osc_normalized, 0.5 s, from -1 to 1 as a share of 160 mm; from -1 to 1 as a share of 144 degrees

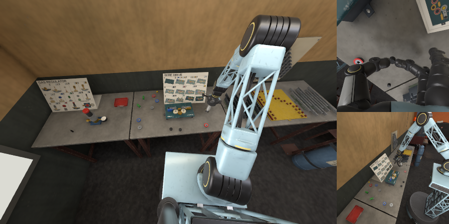R 652 -119 922, 1 0 -100, 87 -50 1, 10, tips 0 -19 159, 30 101 174, 0 14 160, -30 99 175. Base. Camera 11 208 1771, 56 4 -83, 7 -100 0

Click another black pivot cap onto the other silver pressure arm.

[0.037, 0.650, 0.194, 0.003, -0.002, -0.252, 1.00, 0.000, 0.000, 0.000, 0.000, -0.029, 0.015, 0.000, 0.000, 0.000, 0.000, 0.000, 0.000, 0.000, 0.000, 0.000]
